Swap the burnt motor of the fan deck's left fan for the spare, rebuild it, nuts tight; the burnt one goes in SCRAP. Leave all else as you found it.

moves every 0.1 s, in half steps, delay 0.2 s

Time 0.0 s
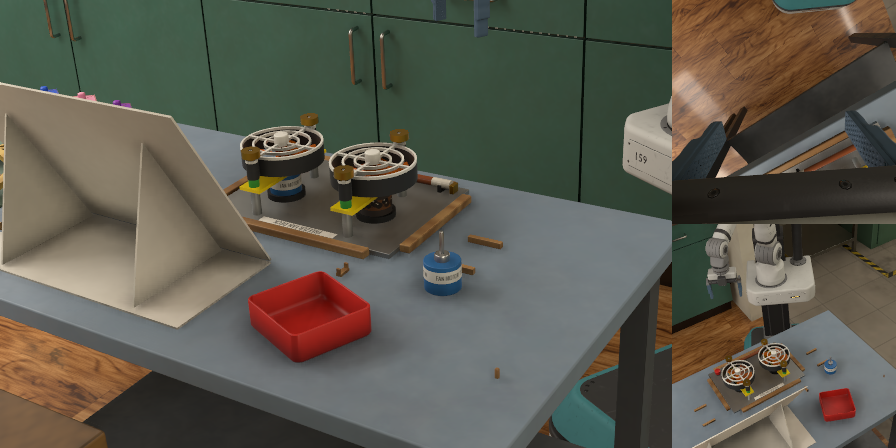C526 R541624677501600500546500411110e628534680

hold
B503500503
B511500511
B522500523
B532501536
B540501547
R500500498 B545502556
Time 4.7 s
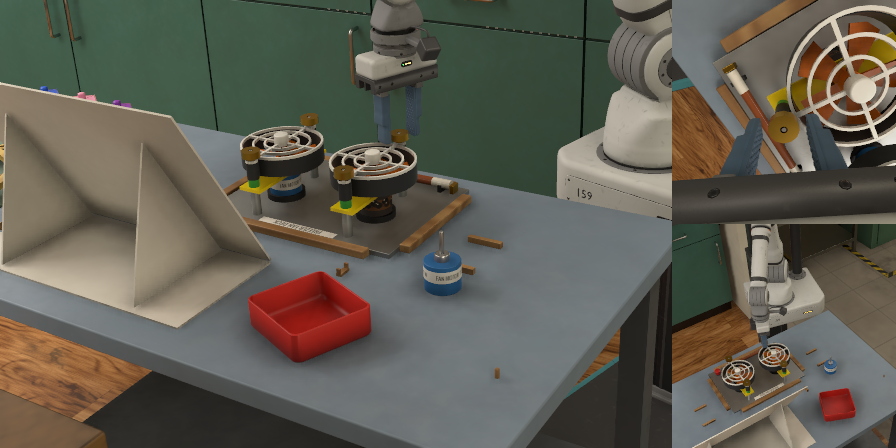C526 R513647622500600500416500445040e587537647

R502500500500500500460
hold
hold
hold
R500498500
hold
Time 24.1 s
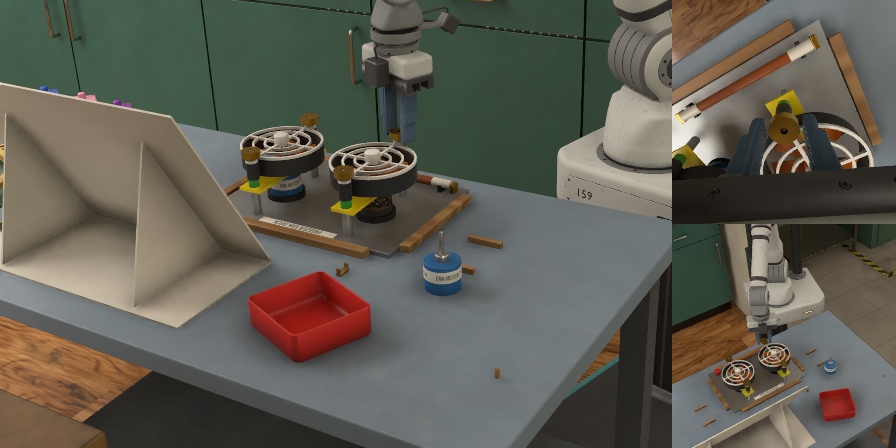C526 R513647622500600500535500406034e587537647

R500500500498612500500
R500500500498612500500
R500498500500612500500
R500500500500612500500
R500500500498612500500
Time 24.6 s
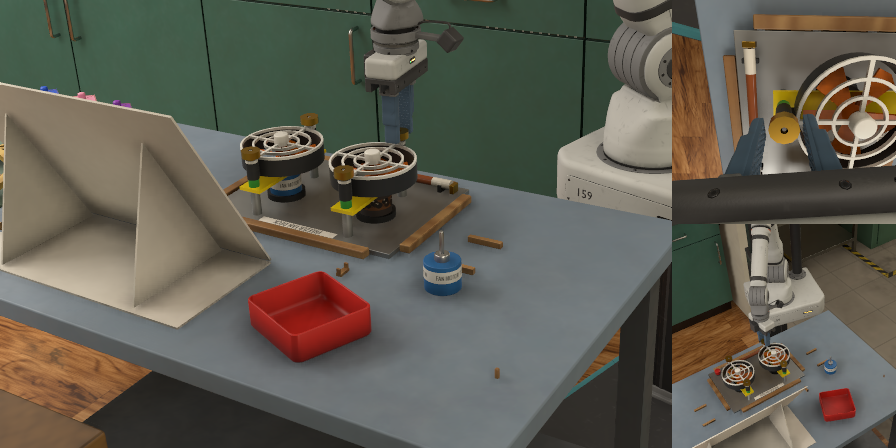C526 R513647622500600500436500423034e587537647

R500500500498612500500
R500500500498612500500
R500500500498612500500
R500500500498612500500
R500498500500604500500
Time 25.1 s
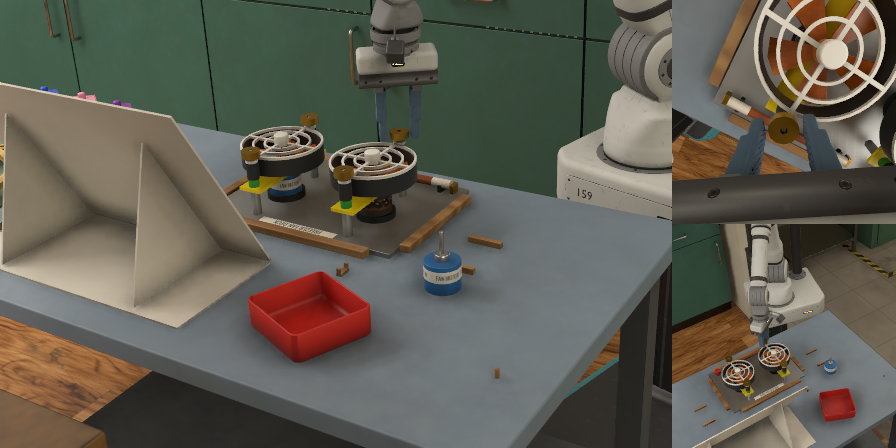C526 R513647622500600500401500517034e587537647

R502498500500566500500
R500500500500524500500
R500500502500504500500
R500500500500500500466
hold
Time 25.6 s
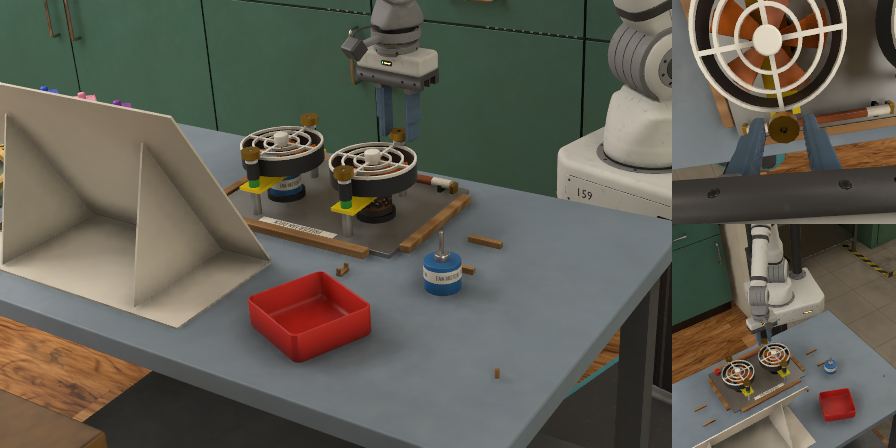C526 R513647622500600500422500563034e587537647

hold
hold
R500500500500492500500
R500500500500454500500
R500500500500412500500
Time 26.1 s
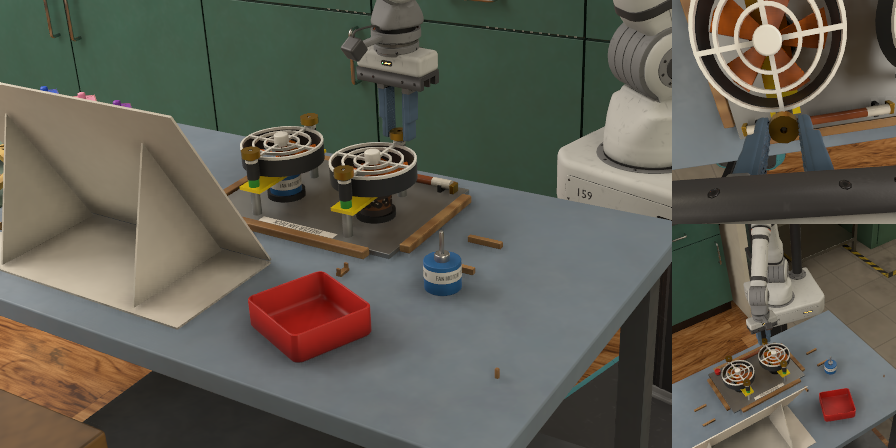C526 R513647622500600500422500562025e587537647

R500500500502392500500
R500500500502388500500
R500500500502388500500
R500500500502388500500
R500500500502386502500
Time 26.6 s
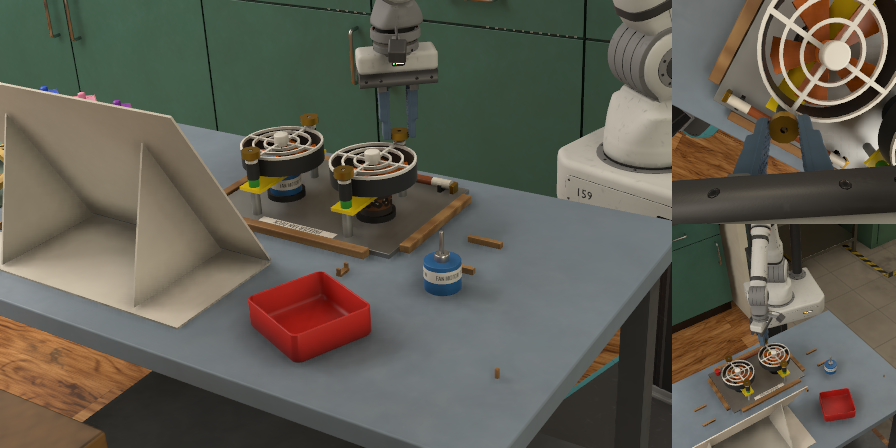C526 R513647622500600500404500472025e587537647

R500500500502386502500
R500500500502388502500
R502500500502388500500
R502500500502388500500
R502500500502388502500
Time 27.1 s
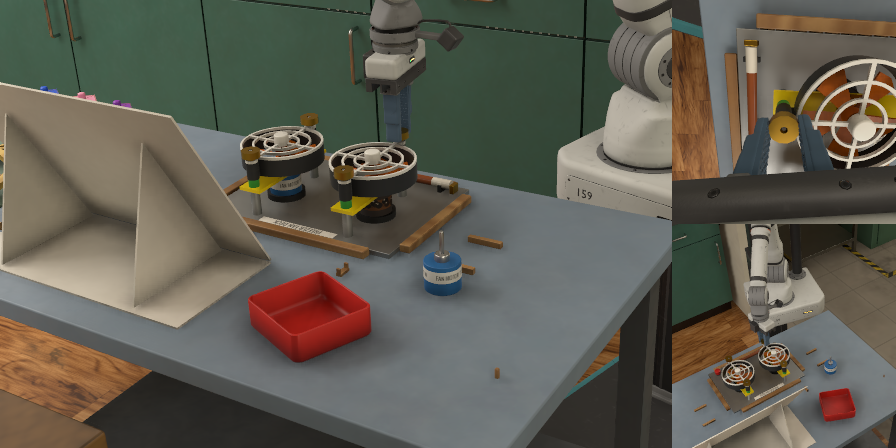C526 R513646622500600500476500403025e587537647

R502500500502388502500
R502500502502386500500
R502500502502386500500
R502500502504388501500
R502500502504388503500
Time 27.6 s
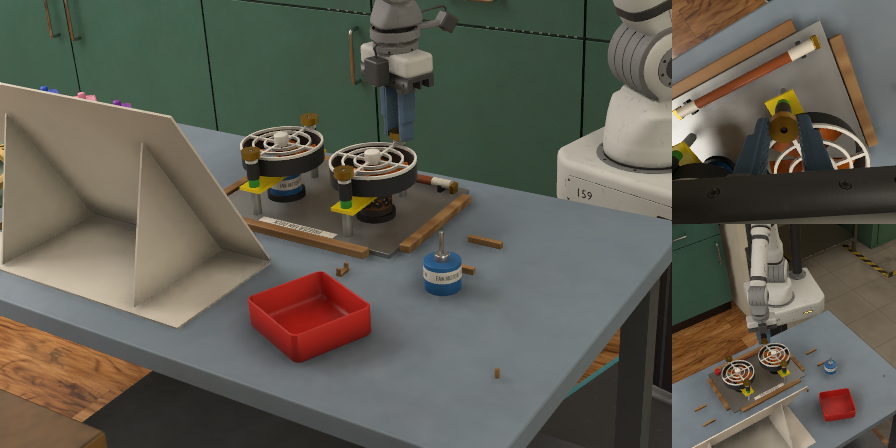C526 R513646622500600499565499424025e587537647

R502500502502388502500
R500500502502388502500
R500498502502388502500
R500498502502388502500
R500498502502388502500
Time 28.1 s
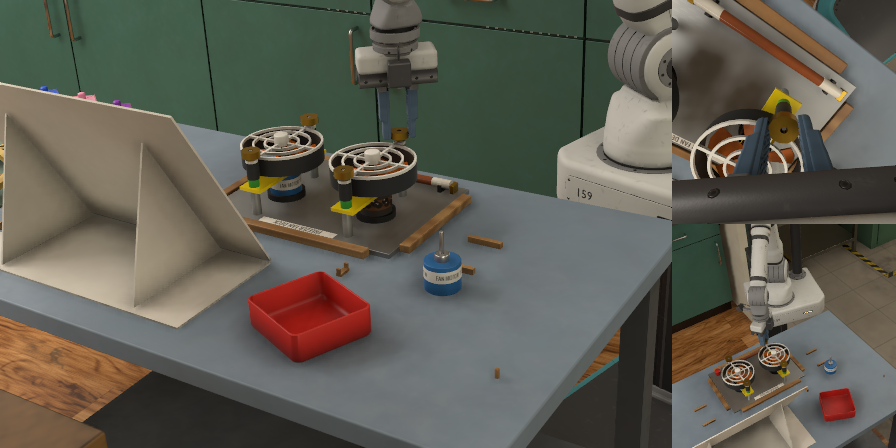C526 R513646622501600499598500518025e587537647

R500498502502386502500
R500498502501386504500
R500498502501388504500
R500498502502396502500
R500498502502434502500
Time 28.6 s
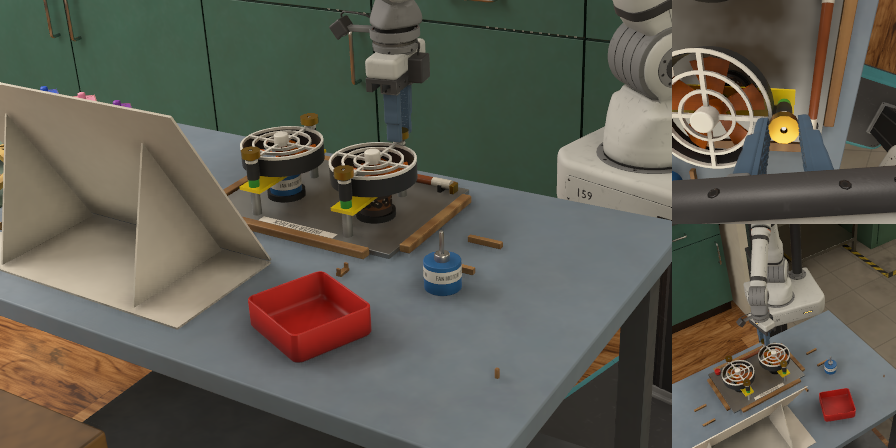C526 R514646622500600500524500597025e587537647

R500498502500476502500
hold
hold
R500498502500500500510
R500498502500500500509
hold
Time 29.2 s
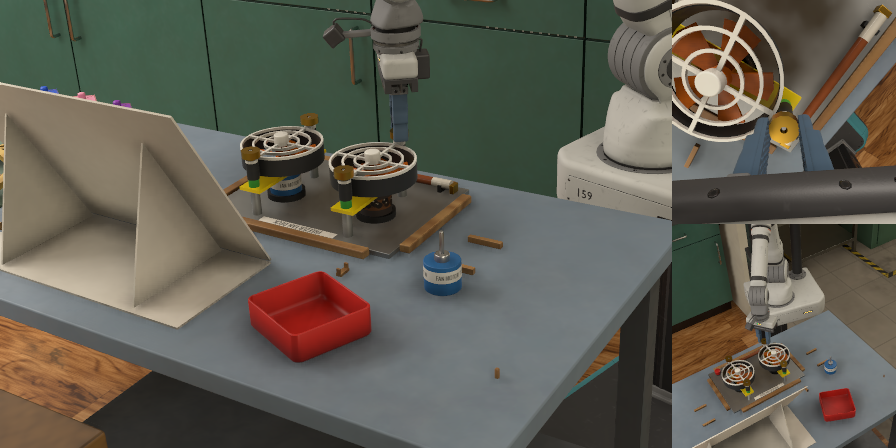C526 R514646622500600500495500600025e587537647

hold
R500500498500508500500
R500500500500546500500
R500500500500588500500
R500500500500608500500
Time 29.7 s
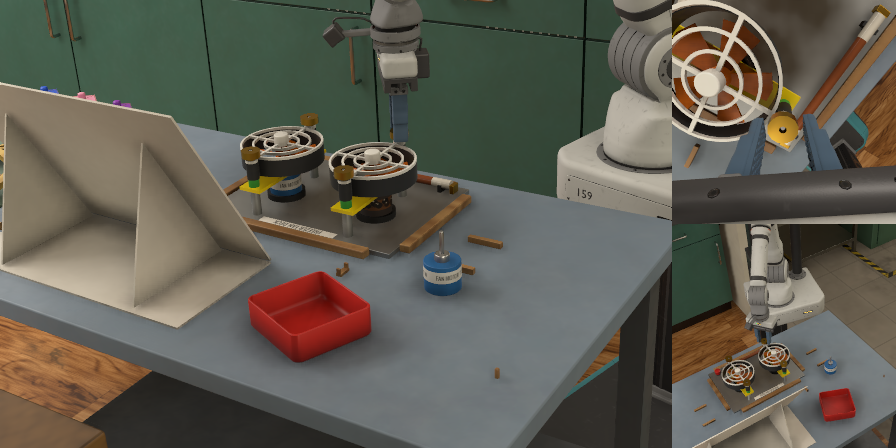C526 R514646622500600500496500600034e587537647

R500500500500612500500
R500500500498614500500
R500500500498614500500
R500500500500612500500
R500500500500612500500
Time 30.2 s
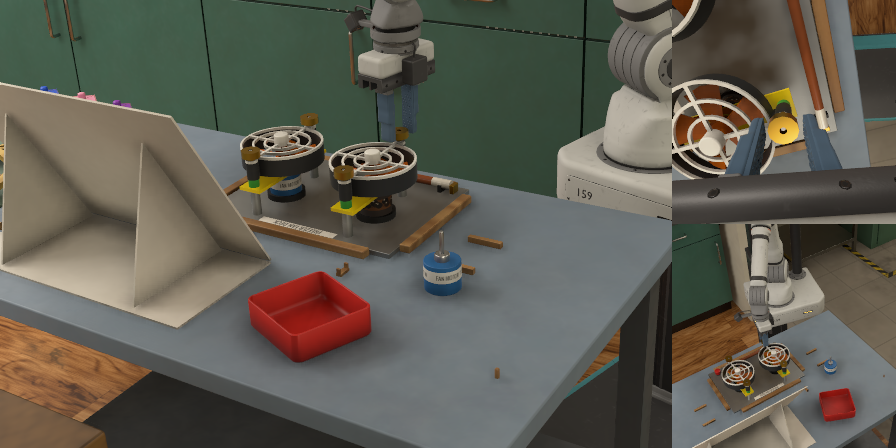C526 R513646622500600500579500562034e587537647

R500500500498612500500
R500500500498612500500
R500500500498612500500
R500500500498612500500
R500498500498612498500
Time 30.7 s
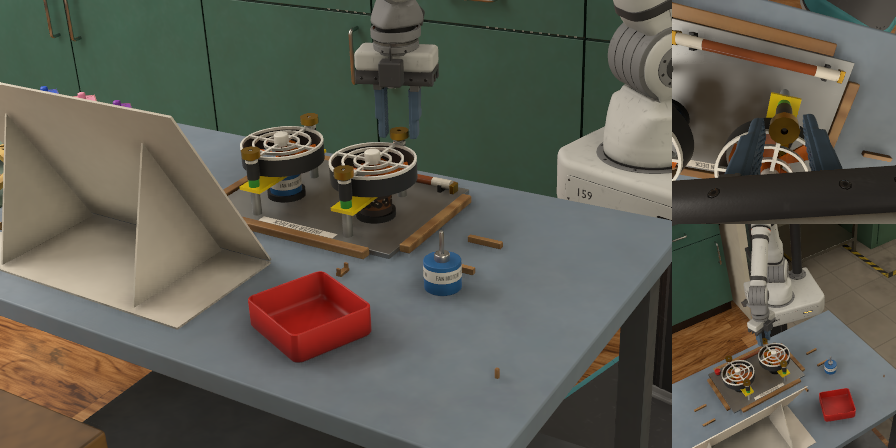C526 R513646622500600500588500453034e587537647

R500498500500612498500
R500500500500612500500
R500500500498612500500
R500500500498612500500
R500500500500612500500
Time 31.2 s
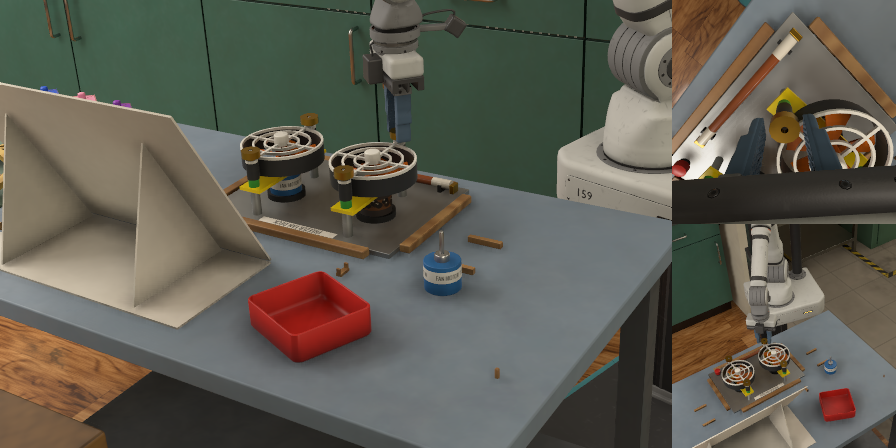C526 R513646622500600500514500401034e587537647

R500500500500612500500
R502500500498612500500
R500500500498614500500
R500498500498614500500
R500498500500612500500
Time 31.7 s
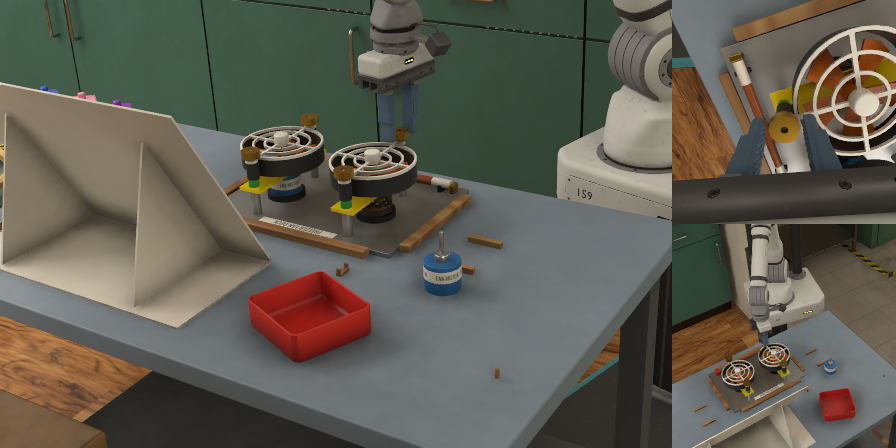C526 R513646622500600500422500438034e587537647

R500500500500612500500
R500500500498612500500
R500500500498604500500
R500500500500566500500
hold
